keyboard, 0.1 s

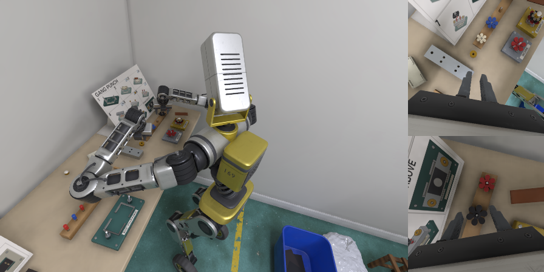R -177 751 1060, -10 92 38, 96 0 27, 60. L -218 658 698, -5 91 42, 99 1 11, 20. Base. Camera 787, 9 65 75, 99 -13 0

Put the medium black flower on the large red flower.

R> x17
